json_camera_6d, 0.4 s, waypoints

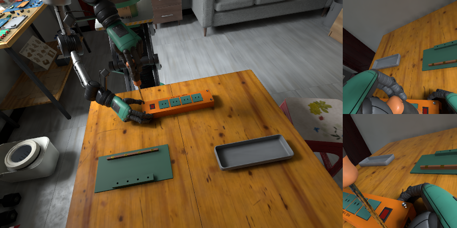R -103 -18 725, 83 6 55, 37 69 -62, 68, tips 15 6 124, 23 91 125, 6 89 125, -10 43 56, -22 42 51. L -134 -154 594, 13 63 76, -67 -51 54, 24, tips 14 -27 124, 23 -65 125, 6 -67 126, -10 -43 56, -21 -38 54. Base. Camera 1237, -10 -64 -77
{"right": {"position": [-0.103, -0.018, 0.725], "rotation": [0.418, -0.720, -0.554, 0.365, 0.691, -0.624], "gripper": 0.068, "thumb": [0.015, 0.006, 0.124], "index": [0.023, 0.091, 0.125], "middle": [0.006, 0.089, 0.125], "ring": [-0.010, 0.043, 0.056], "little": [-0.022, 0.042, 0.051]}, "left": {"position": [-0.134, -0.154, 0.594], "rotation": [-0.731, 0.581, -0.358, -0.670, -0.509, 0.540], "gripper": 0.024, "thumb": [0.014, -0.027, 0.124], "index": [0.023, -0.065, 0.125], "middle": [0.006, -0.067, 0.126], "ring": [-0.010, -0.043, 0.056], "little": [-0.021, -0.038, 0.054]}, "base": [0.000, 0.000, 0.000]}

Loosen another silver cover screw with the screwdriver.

{"right": {"position": [-0.103, -0.017, 0.725], "rotation": [0.418, -0.720, -0.554, 0.367, 0.691, -0.622], "gripper": 0.054, "thumb": [0.018, 0.036, 0.121], "index": [0.022, 0.074, 0.125], "middle": [0.006, 0.073, 0.123], "ring": [-0.010, 0.042, 0.056], "little": [-0.021, 0.040, 0.052]}, "left": {"position": [-0.129, -0.150, 0.595], "rotation": [0.009, 0.788, -0.615, -0.990, 0.092, 0.103], "gripper": 0.010, "thumb": [0.017, -0.054, 0.115], "index": [0.022, -0.054, 0.121], "middle": [0.006, -0.052, 0.120], "ring": [-0.010, -0.043, 0.056], "little": [-0.020, -0.038, 0.054]}, "base": [0.000, 0.000, 0.000]}
